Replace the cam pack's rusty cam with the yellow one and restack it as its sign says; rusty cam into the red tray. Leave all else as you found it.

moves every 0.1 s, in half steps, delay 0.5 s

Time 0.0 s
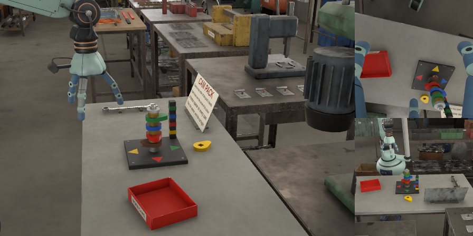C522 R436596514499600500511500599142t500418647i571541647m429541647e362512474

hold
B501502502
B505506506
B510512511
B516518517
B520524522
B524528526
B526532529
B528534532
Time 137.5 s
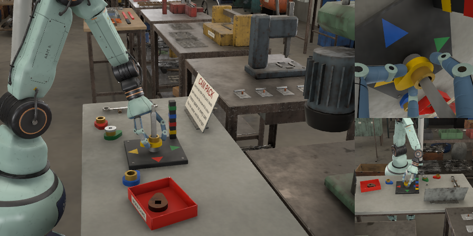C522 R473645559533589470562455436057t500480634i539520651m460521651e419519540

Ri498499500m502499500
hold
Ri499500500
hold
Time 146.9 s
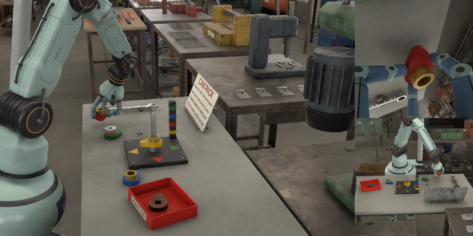C522 R423644619458590513414456528045t500480633i534517651m470515650e423525556

R554450439
R559446435500502500500
R562446432
R563446430
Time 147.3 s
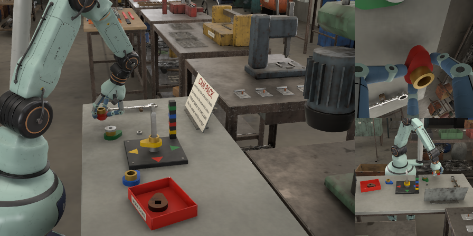C522 R425642616458590513415456528045t500480633i534517651m470515650e423525555

R563444430498500499500
R561446431
R562444429497502501500
R563444430
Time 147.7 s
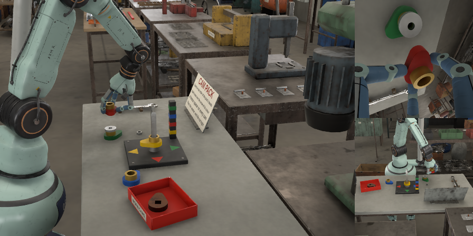C522 R437632603458590515415456528045t500480633i534517651m470515650e421520544

R562446432
R561446431498500499500
R564450429498502499500
R565458427
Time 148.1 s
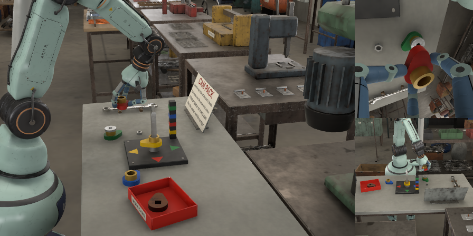C522 R450620588459590515415456529045t500480633i534516651m470515650e418517536

R563472430
R558484436
R540494454
R525498473498502499500
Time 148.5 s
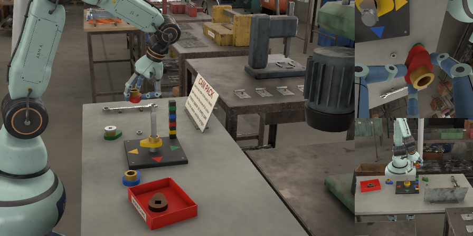C522 R463609573459590515415456530045t500480633i534516651m470515650e417516531

R511500488
hold
hold
R500498500
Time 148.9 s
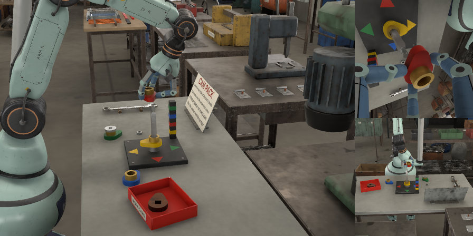C522 R476604559459590515416456531045t500480634i534516651m470514650e422518530

R500500500
R500508500
R501518503
R500526504
R501530505
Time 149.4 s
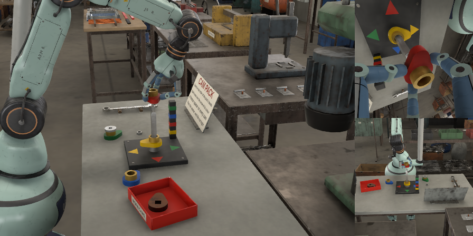C522 R478604557459590515416457532045t500480634i534516651m470514650e424519529

R501530503
R500528500
R499526497
R501524498
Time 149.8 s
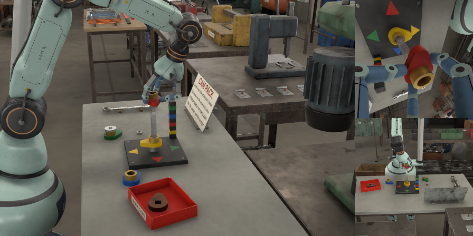C522 R478607557459590515416457532045t500480634i534516651m470514650e424519530

R500522500
R500520500
R500510500
hold
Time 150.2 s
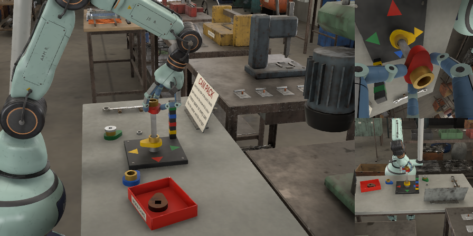C522 R478614558459590515416457532045t500480634i534516651m470514650e427520530

hold
R500506500
R500518500
R500534500
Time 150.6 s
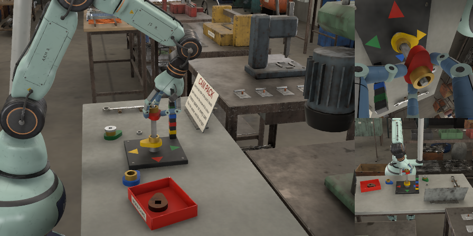C522 R478618557459590515416457532045t500480634i534516651m470514650e429521531

R500546500
R500554500
R500552500
R500542500
R500530500500500500500
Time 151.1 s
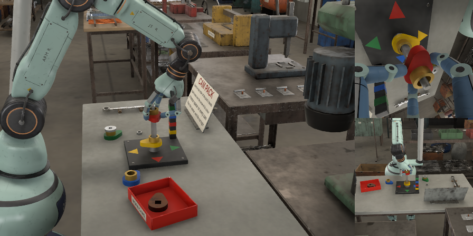C522 R478621557459590515416457532045t500480634i534516651m470514650e430522531

R500520500
R500512500
R500506500
hold
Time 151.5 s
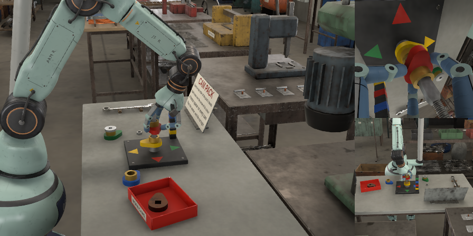C522 R478632557459590515416456532045t500480634i534516651m470514650e435525532

hold
Rt500500501i510506500m484509500
Rt500500501i516509499m482510500
Rt500500499i519511499m481511500
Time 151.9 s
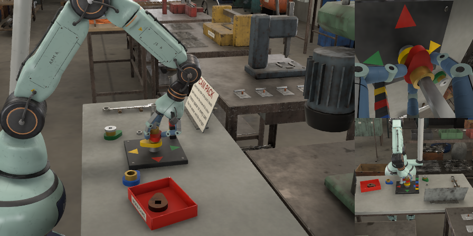C522 R478637557459590515416456532045t500480633i534516651m470515650e438527533

R497502501t500500499i509505499m490505499
Ri497498501m501499500
Ri492495501m505497500
R500500500i492495500m506497500
Ri495497500m504498500
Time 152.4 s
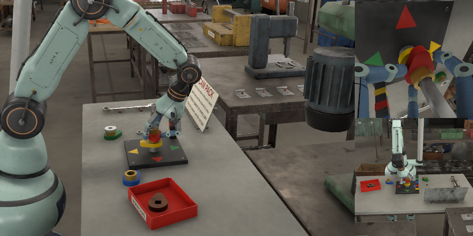C522 R478637557459590515416456532061t500480634i543522651m458522651e438527533

hold
hold
hold
R504500498
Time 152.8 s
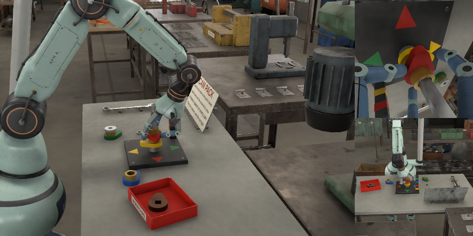C522 R478637557459590515416457532064t500480633i544523652m456523650e438527533

R508496498
R505482499
R503466499i501502498m500501498
R501450498i501503497m500502498
R500438500i502504496m499503497
R500424500
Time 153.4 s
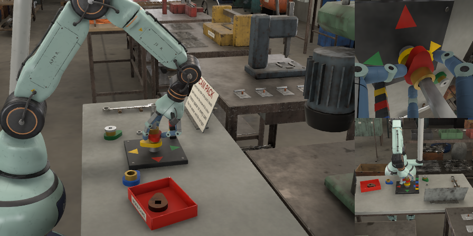C522 R478637557459590515416456532059t500480633i541520651m458521650e438527533

R500414500
R500418500
R500430500
R500450500
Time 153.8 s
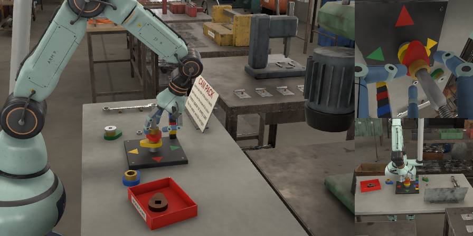C522 R479630557459590515416457532059t500480633i540521650m459522649e435525532

R500470500
R500486500
hold
hold
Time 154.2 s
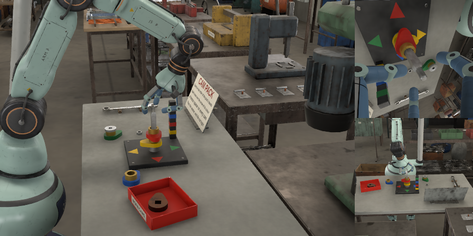C522 R479613557460590515416457532062t500480633i542524647m458524647e428521530

hold
Rt500498503i501501500m499501500
Rt500484511i508505501m492505501
Rt500461517i519511502m481511502
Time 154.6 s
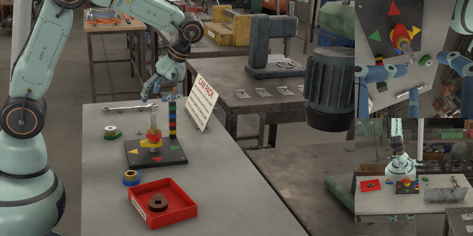C522 R479606557459590515416457532062t500480633i542524647m458524647e425520530

Rt500447511i525514500m475514500
Rt500455502i521512498m479512498
hold
Rt500488497
hold
Rt500499500
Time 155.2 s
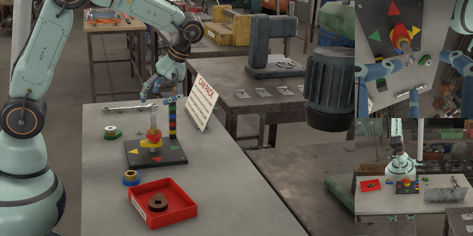C522 R479606557459590515416456532085t500464645i550529649m450529649e426520530

hold
R498500496500504500500t500514500i490494500m510494500
R494498487499512497500t500513500
R486496471495526493500t500511499i491495499m510495499
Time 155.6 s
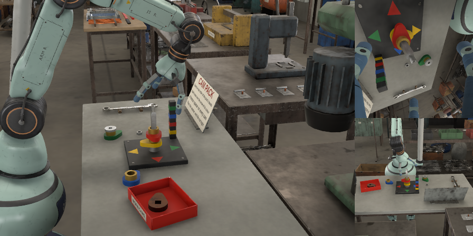C522 R479606557459590515416456532142t500419647i570541647m430540647e426520530

R479494453494544487500t500507499i492495499m509495499
R470496436490562485500t500505500i491495500m510495500
R463502421485578482500t500505500i490494500m511494500
R462520418481580485500t500506500i490494500m511494500
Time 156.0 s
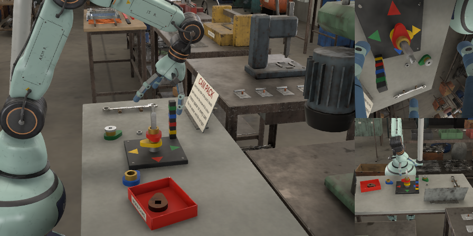C522 R479606557459590515416456533142t500421647i569540647m431539647e425519530

R464544426482574487500t500507500i490494500m510494500
R471564435480566491500t500508500i490494500m510494500
R472574440481560493500t500508500i490494500m510494500
R474580441481558496500t500508500i495497500m504497500
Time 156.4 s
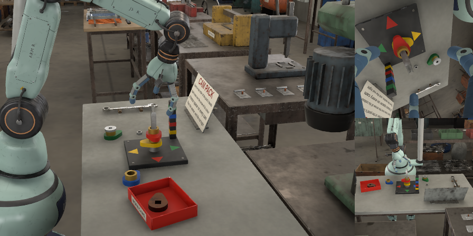C522 R475605548472594522427465559113t500434646i556532647m445532646e412514526

R475580444482558499500t500509500i496498500m504497500
R477574448483554502500t500510500i496498500
R479566453483548502500t500503500i495497499m505497499
R484550463487536502500t500514497i479488494m520489494
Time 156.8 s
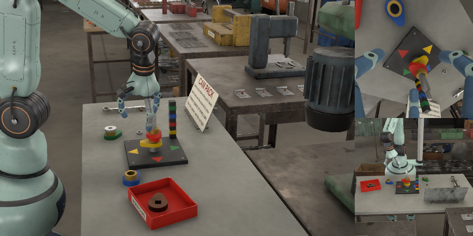C522 R468614531494598519469480593090t500442646i544525647m457525647e396511526

R491532476493524500500t500504499i495497499m505498499
R494518487496514500500t500516497i485491496m515492496
Rt500497502i510506503m490506503
hold
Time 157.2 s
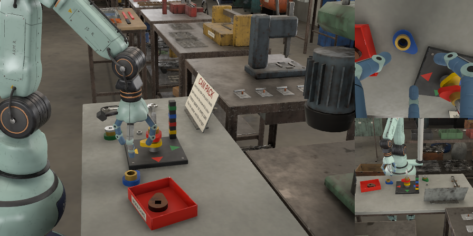C522 R463631519500600507511493599073t500453646i538522647m463521647e398512526

hold
Rm494503501
R500502500
R500508500
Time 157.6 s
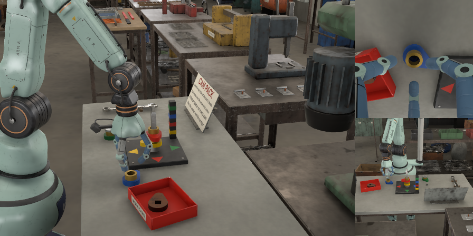C522 R460639513500600501531499595049t500463645i526515644m474515644e403512525

R502518501
R502534501
R500548500
R500548500
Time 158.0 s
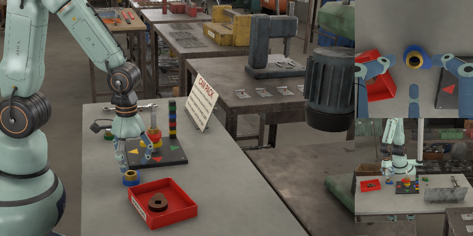C522 R460639513500600500531500595065t500459647i535520647m466520647e403512525

R500536500
R500526500
R500520500
R500512500
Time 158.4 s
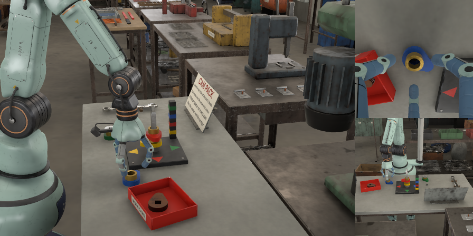C522 R460643513500600500531500595066t500459647i535520647m465520647e407513525

hold
hold
Rt500505500i496498500m504497500
hold
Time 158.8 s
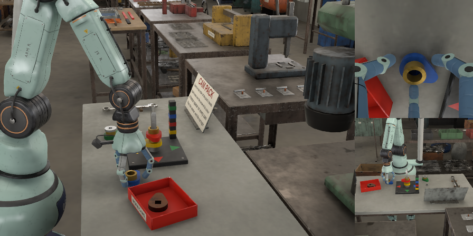C522 R460652513500600500531500595066t500459647i535520647m465520647e416515523

Rt500506500m505498500
Rt500506500i496497500m505498500
Rt500506500i496497500m505498500
Rt500506500i496497500m504497500
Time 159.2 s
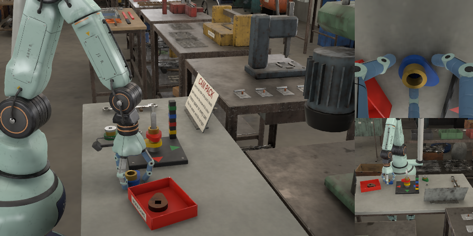C522 R460653513500600500531500595066t500459647i535520647m465520647e417516523

Rt500506500i496498500m500499500
Rt500500499i499500500
Rt500506498i494497498m507496498
Rt500511496i488493496m515492495
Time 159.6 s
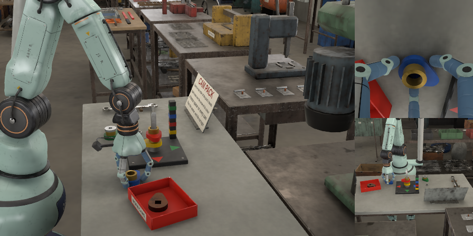C522 R460653513500600500531500595054t500467647i531518647m470517647e417516523

Rt500515495i483490494m519489493
Ri483490494m518490493
R500496500
R500490500
R500478500
R500460500
R500452500
R500460500
R500476500
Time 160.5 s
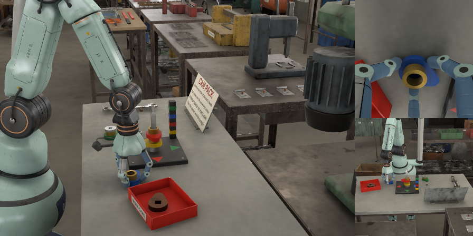C522 R460653513500600500531500595047t500470646i528516646m472516647e417516523

R501488498
hold
hold
hold
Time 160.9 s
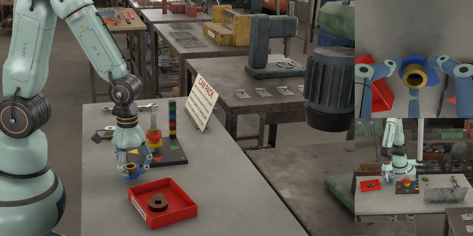C522 R460646513500600500531500595047t500470646i528516646m472516647e410514524

R502490508500498500500
R504478516500496500500
R509460528500492500500
R515444541500486500500
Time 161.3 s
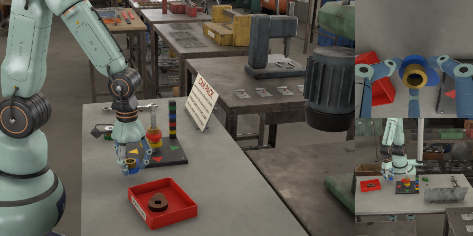C522 R460643513500600500531500595047t500470646i528516646m472516647e407513525

R518430552500482500500
R520422558500482500500
R521416560503480499500
R521418560503480499500
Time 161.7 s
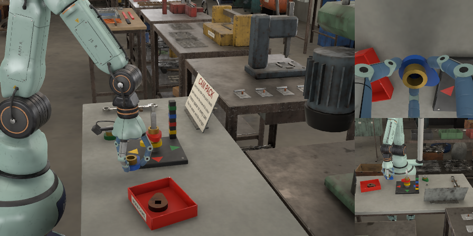C522 R461640515500600500529500596047t500470646i528516646m473516647e405513525

R521418563502480501500
R521422563502480501500
R523436569502478501500
R524454574503476499500
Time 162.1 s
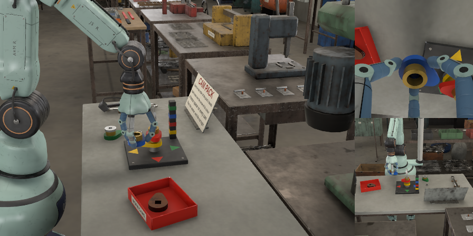C522 R465625526500600499517501599047t500470646i528516646m473516647e396511525

R526480575501476498500
R524502570500478500500
R518510552502482501500
R510508531503488499500
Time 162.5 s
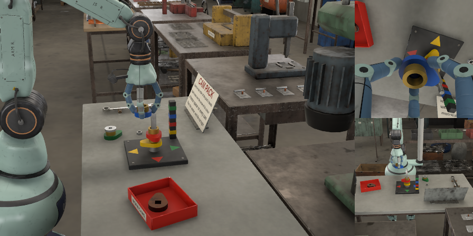C522 R470608540500600500501500600047t500470646i528516646m473516647e392511523

R502504513
hold
hold
hold
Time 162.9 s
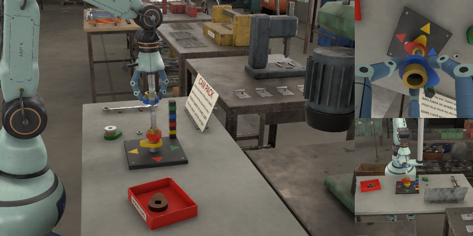C522 R475605555500600499484501599047t500470646i528516646m473516647e399512523

R501508498i483491493
R501520498502500501500
R503526499
R500526500
R500528500
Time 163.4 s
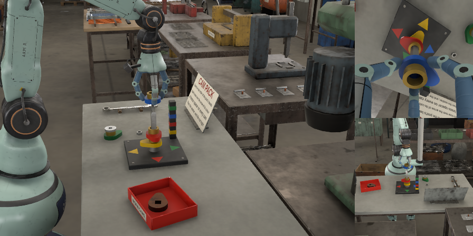C522 R475606558501600501481500598047t500470646i528516646m473516647e401512524

R500528500
R500524500
R498520499
R500512500
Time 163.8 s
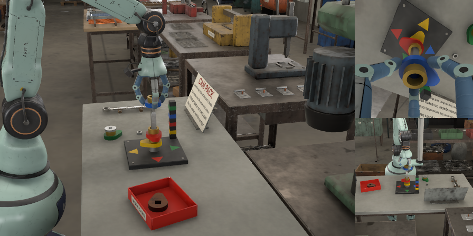C522 R476610557500600501481499598047t500470646i528516646m473516647e403512525

hold
R500498500
hold
R500498500
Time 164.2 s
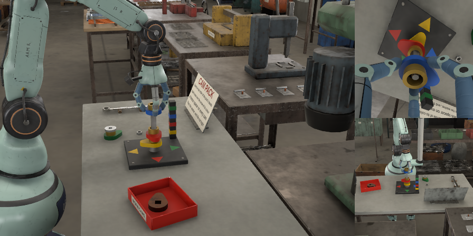C522 R476616558500600501481499598047t500470646i528516646m473516647e406513526

R500506500
R500516500
R500530500
R500538500
R500534500
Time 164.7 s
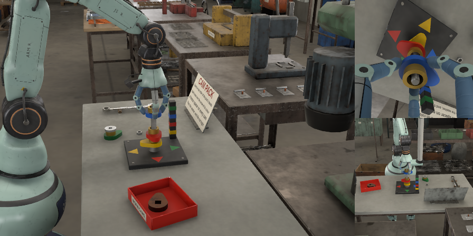C522 R476618557500600501481499598047t500470646i528516646m473516647e406513526

R500526500
R500518500
R500512500
R500506500
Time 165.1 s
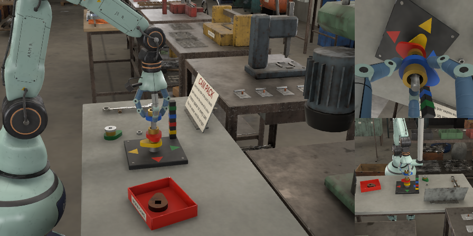C522 R476622558500600501481499598047t500470646i528516646m473516647e408513527

R500500500
hold
hold
R500500500500498500500t500506498i491496497m509495497
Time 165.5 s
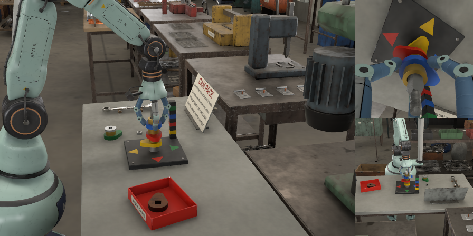C522 R476628558500600501481499598047t500470646i528516646m473516647e412514528

Rt500501500i499500500m501500500
R500498500500498500500t500498500i502501500m498501500
Rt500496500i503502500m497502500
R500500500t500489500i508504500m492504500
R500498500i508504500
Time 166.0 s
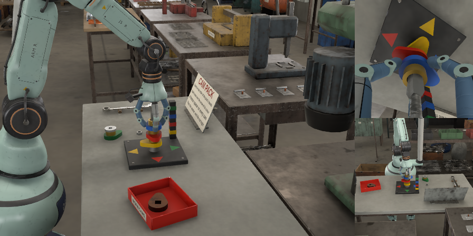C522 R476629558500600501481499598047t500470646i528516646m473516647e412515528

R500488500500502500500t500494500i504502500m495502500
R500472500m499501500
R500446500500502500500i499500500
R500424500
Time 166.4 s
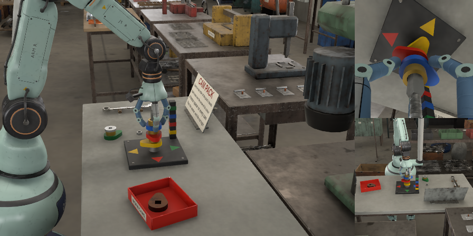C522 R476629558500600501479499598053t500467647i531518647m470518647e412515528

R498414499
R496418502499498502500
R483438513499488502500
R468464528500476500500
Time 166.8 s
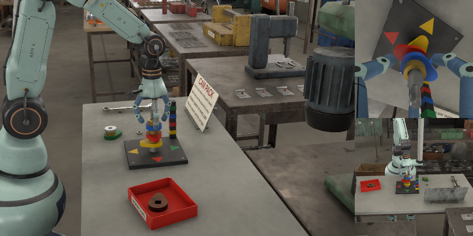C522 R476625558500600501480499598067t500459647i536521647m464521647e410514528

R447488543500462500500
R432506553500450500500
R430534557500448500500
R433558556499450502500
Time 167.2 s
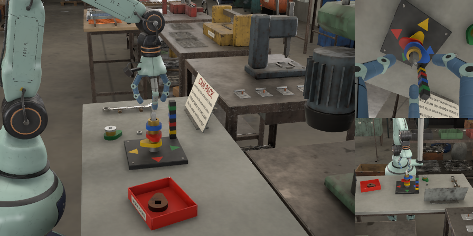C522 R475607558500600501479499598066t500459647i536521647m465521647e403512524

R434572554499450502500
R435574553500452500500
R435574553502454501500
R435574553502454501500
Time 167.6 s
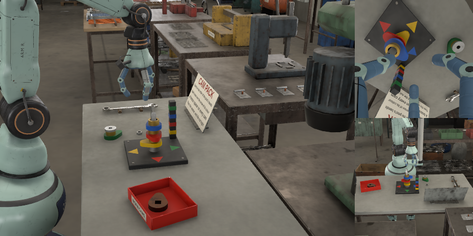C522 R463606567501600501451500587066t500459647i536521647m465521647e397511521

R440570548502456501500
R445560542502460501500
R461544531502472501500
R476528518502484501500
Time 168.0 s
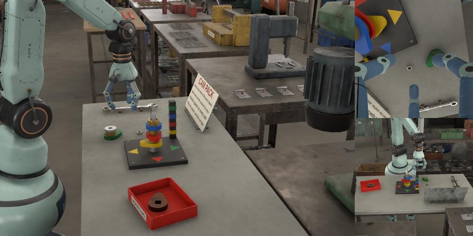C522 R449621579501600499423501564066t500459647i536521647m465521647e401512522

R491512508502492501500
hold
hold
hold
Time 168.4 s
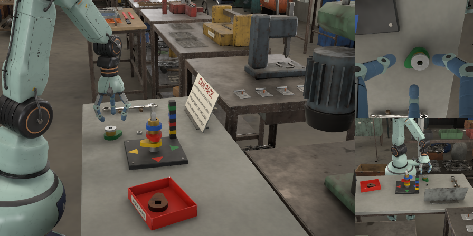C522 R437635589500600499407501537066t500459647i536521647m465521647e407514530

R500510500
R498524499
R500542500
R500554500
